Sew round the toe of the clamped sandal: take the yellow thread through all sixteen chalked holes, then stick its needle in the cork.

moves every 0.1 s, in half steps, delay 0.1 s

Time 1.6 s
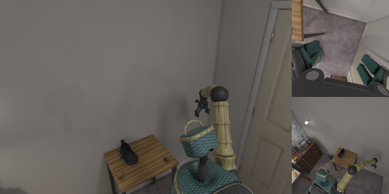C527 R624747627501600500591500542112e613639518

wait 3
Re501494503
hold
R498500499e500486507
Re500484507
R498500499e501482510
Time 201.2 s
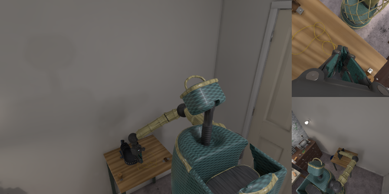C527 R473806544519597485437501422014e569699574

hold
hold
R500496500
R501486498
R501476498
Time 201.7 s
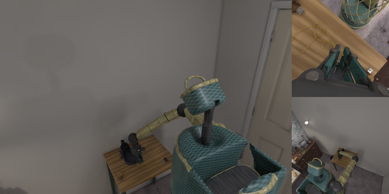C527 R473805544519597485437501422012e569699574

R502472497
R502476497
R501486498
R498494499
hold
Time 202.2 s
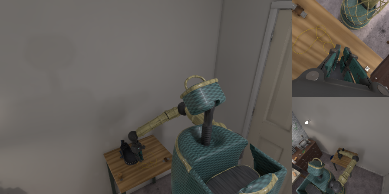C527 R473800544519597485437501422012e570695575

hold
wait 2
R492498505502500504500
R484498511507500511500
R472498523515500518500
R461500533520500524500e503492502
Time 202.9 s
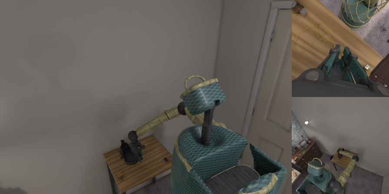C527 R470800547512599491437500422012e570694575

R454498537523500528500e510492503
R454500537523500528500
R461510533519500526500
R472526523515500521500
R487534513509500512500
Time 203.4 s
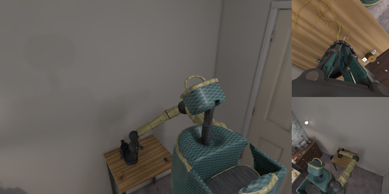C527 R460802555491599507437500422012e571694575

R498536503504500505500
R502528497
R502516497
hold
hold
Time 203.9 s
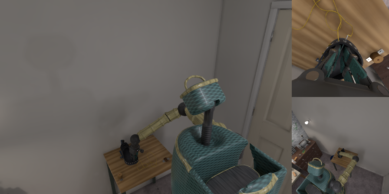C527 R459809555487599510437500422012e571697575

R500500500500500500488
hold
hold
hold
hold
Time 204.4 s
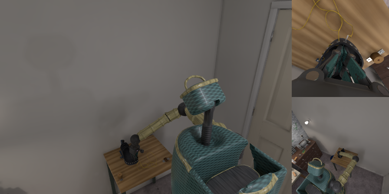C527 R459809556487599510437500422001e571697575

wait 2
R500498500503500502500
R496496502508500507500
R491494506511500513500
R488494509513500517500
R486496512511500513500
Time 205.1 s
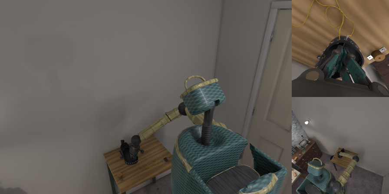C527 R457808557478596518437500422001e572696575

R482498515506500509500
R478498517500498500500
R474494519495498492500
R476482520489500484500
R481474512483500478500
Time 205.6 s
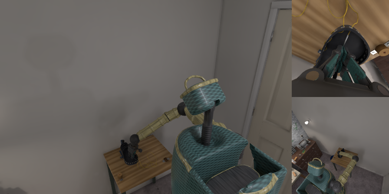C527 R451805562484598514438501422001e567696574

R498482499479500473500
R516498482477500472500
R527508474479500473500
R528514473481500474500
R521518477484500481500
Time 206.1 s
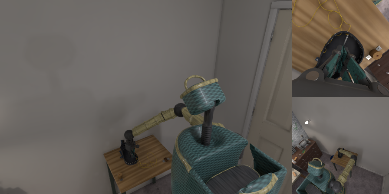C527 R455805558506600496438501421001e561698571

R512520488490500489500
R507516497496500495500
R503510499499500497500
hold
R499500497500500500510
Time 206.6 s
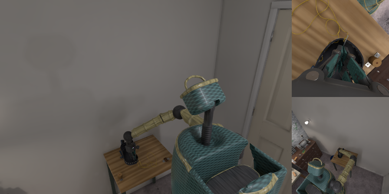C527 R457809556512599491438500421002e559701570

R500500500500500500506
R500500500
hold
hold
R500492500498500496500
R501482498494500494500
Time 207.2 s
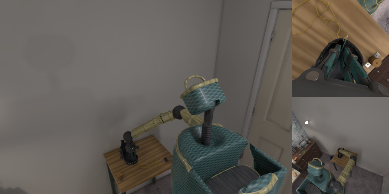C527 R457809556512599491438500421012e559701570

R505466496491500488500
R510458492485500482500
R516462486480500476500
R522476483477500472500
R524486480476500469500
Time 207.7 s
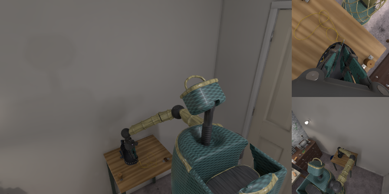C527 R460800554527594479438500421012e555701568

R524490480478500470500
R525494478478500470500
R524498480479500473500
R518502485484500481500
R512504491491500488500
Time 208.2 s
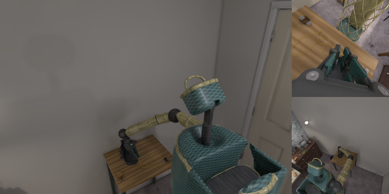C527 R466798549549578461438500422012e549707563

hold
R502500497
hold
hold
hold
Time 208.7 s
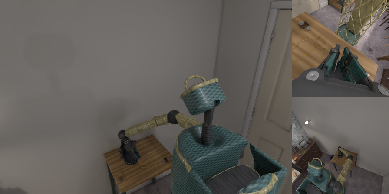C527 R467799548552575459438500422012e548708563

R503502499498498499500
R505506496498496499500
R505508496498496499500
R505506496498496499500
R504504498
hold
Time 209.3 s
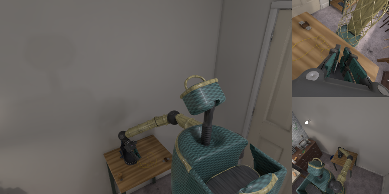C527 R468800547554574460440500420012e548709562

R500500500500500500488
hold
hold
hold
hold
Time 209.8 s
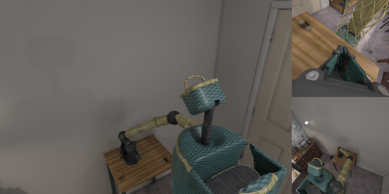C527 R468800547554574460440499420001e548709562

hold
hold
R501498498506494506500
R503496499511488513500
R503494499518480525500
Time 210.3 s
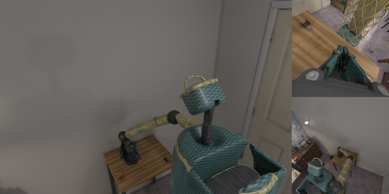C527 R469800547552578465444500417001e549707564

R503494502521470534500
R502492508517458538500e543458529
R500494512511450535500e539470524
R497498517508444526500
R495500520504438516500
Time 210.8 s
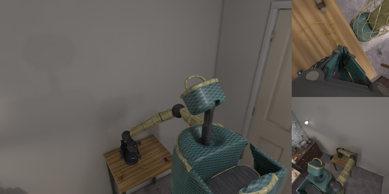C527 R469799550532595496487500401001e559696570

R490498520500436507500
R490502520500436504500
R488502521501434503500
R487500522501434503500
R485500521499436502500
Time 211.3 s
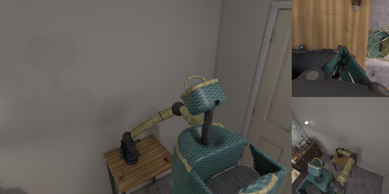C527 R466799555527596512541500409001e557692569

R485502521498436503500
R483502520498434503500
R484500518499434502500
R482500517499436502500
R481500516498436503500
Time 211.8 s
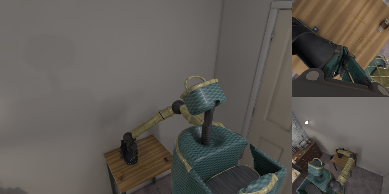C527 R461800561515596522585499448001e558689570

R479500515496434502500
R478500513497434501500e514500508
R478500513497434501500
R478502510497434501500
R479502508497436501500
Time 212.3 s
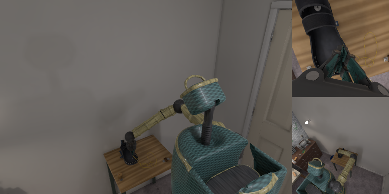C527 R456800564499597523600499507001e561688571

R480504506497438501500
R485514502500442500500
R490522497502452501500
R496520495502468501500
R499512497502482501500
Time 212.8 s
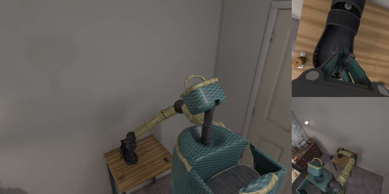C527 R452804565488597520585499553001e562689572

R499506497
R499502497500498500500
hold
R500500500
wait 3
R502500497
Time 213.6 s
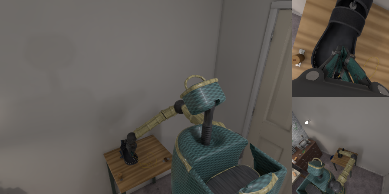C527 R452805564488597520584499554001e562690572

R505502496
R506502494
R504500493
R504500493
R504500493
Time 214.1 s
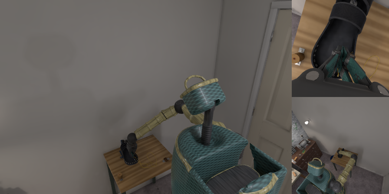C527 R453805563488597520584499554001e563690572

R505500491
R505500491
R505500491e510506503
R506500490e510504503
R506502490
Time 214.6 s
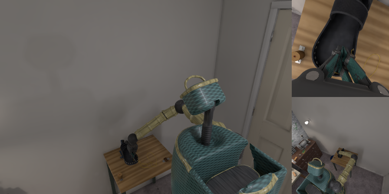C527 R455805560488597520584499554001e564690573

R505502491
R505502491498500499500
R505502491
R505502491497500498500
R506502490
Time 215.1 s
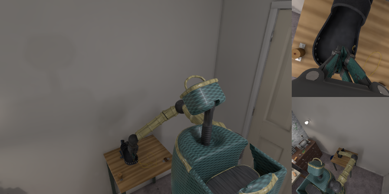C527 R456806558489598519584499554001e564690573

R506502490498500499500
R505502491498500499500
R505502491
R505502491497500498500
R505502491
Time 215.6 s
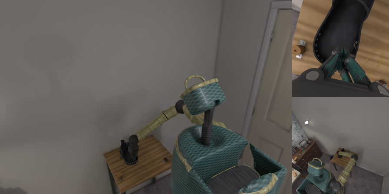C527 R458807556490598517584500554001e565690573

R505500491498500499500
hold
hold
hold
R500500500500500500510
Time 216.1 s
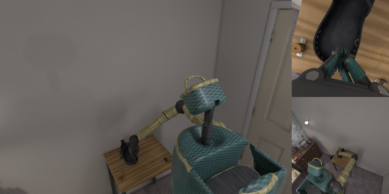C527 R458807555490598516584500554001e565690573

R501500498500500500506
hold
hold
R497494501
R497482501
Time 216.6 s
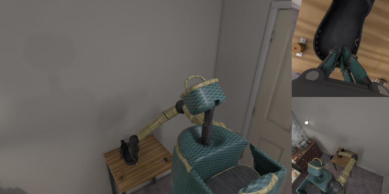C527 R458806555490598516584500554012e565690573

R499474502
R501472503
R499480502
R498490499
R498496499
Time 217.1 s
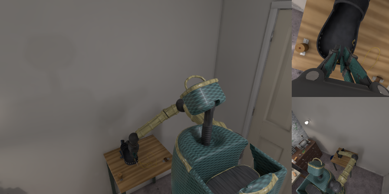C527 R458801555490598516584500554012e566686573

hold
hold
hold
R502496497
R508490491
R516486477
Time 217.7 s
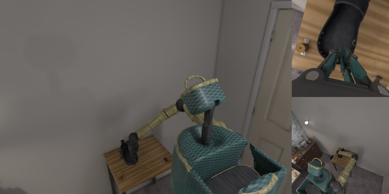C527 R459800554490598516584500554012e567685574

R523486462499502497500
R528492449498502496500e510494503
R533500443495500497500
R531514449
R525524459497502498500
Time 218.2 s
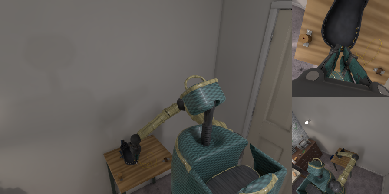C527 R466798543492599514584499554012e569684574

R513540478
R502548497
R497546505
R498536503
R498524503
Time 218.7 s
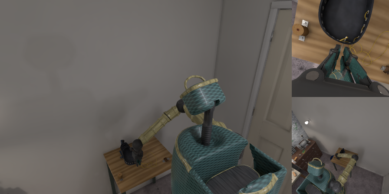C527 R468809540493599513585499553012e566691573

R497512501
hold
R500502500
R502500501500500500488
R500500500e506508501
